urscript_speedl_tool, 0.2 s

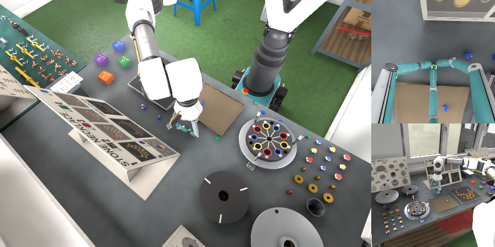R -25 641 306, 0 100 0, -42 0 91, 11, tips 0 -10 199, 13 7 199, -9 6 199. Base. Camera 668, -6 88 46, 100 7 0

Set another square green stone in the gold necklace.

speedl(in_tool([-0.012, 0.165, -0.073, 0.00, 0.00, -0.10]), a=5)
rq_move(255)
set_thumb([0.000, 0.000, 0.000])
set_index([0.000, 0.000, 0.000])
set_middle([0.000, 0.000, 0.000])
set_base([0.000, 0.000, 0.00])
